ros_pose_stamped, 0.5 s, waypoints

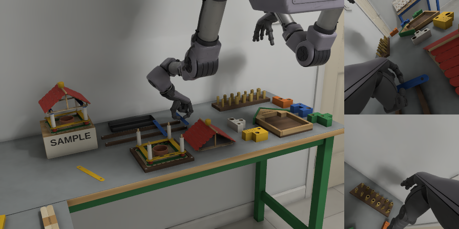R 511 -259 317, 0 0 -100, 100 0 0, 96, tips 15 -12 123, 26 105 124, 5 106 125, -16 106 122, -40 102 103. L 488 163 33, -1 4 -100, -18 98 4, 5, tips 15 -31 109, 22 -56 109, 5 -45 64, -12 -42 58, -28 -39 53. Base. Camera -826 727 628, 86 -34 -37, -39 -92 -5
right_pose: {position: {x: 0.5110, y: -0.2588, z: 0.3171}, orientation: {x: 0.707, y: 0.707, z: 0.000, w: 0.000}}
right_gripper: {position: 0.0960}
right_thumb: {thumb_x: 0.0150, thumb_y: -0.0120, thumb_z: 0.1231}
right_index: {index_x: 0.0259, index_y: 0.1054, index_z: 0.1244}
right_middle: {middle_x: 0.0050, middle_y: 0.1063, middle_z: 0.1253}
right_ring: {ring_x: -0.0161, ring_y: 0.1062, ring_z: 0.1217}
right_little: {little_x: -0.0397, little_y: 0.1020, little_z: 0.1032}
left_pose: {position: {x: 0.4876, y: 0.1629, z: 0.0333}, orientation: {x: 0.090, y: -0.996, z: -0.020, w: 0.004}}
left_gripper: {position: 0.0045}
left_thumb: {thumb_x: 0.0150, thumb_y: -0.0307, thumb_z: 0.1090}
left_index: {index_x: 0.0217, index_y: -0.0559, index_z: 0.1095}
left_middle: {middle_x: 0.0050, middle_y: -0.0445, middle_z: 0.0643}
left_ring: {ring_x: -0.0116, ring_y: -0.0418, ring_z: 0.0578}
left_little: {little_x: -0.0275, little_y: -0.0393, little_z: 0.0525}
base: {forward: 0.0000, left: 0.0000, turn_left: 0.000}

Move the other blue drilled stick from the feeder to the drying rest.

right_pose: {position: {x: 0.5111, y: -0.2589, z: 0.3171}, orientation: {x: 0.707, y: 0.707, z: 0.000, w: 0.000}}
left_pose: {position: {x: 0.4875, y: 0.1636, z: 0.0095}, orientation: {x: 0.091, y: -0.996, z: -0.020, w: 0.001}}
left_gripper: {position: 0.0000}
left_thumb: {thumb_x: 0.0165, thumb_y: -0.0355, thumb_z: 0.1063}
left_index: {index_x: 0.0217, index_y: -0.0518, index_z: 0.1075}
left_middle: {middle_x: 0.0050, middle_y: -0.0446, middle_z: 0.0642}
left_ring: {ring_x: -0.0115, ring_y: -0.0418, ring_z: 0.0577}
left_little: {little_x: -0.0273, little_y: -0.0394, little_z: 0.0525}
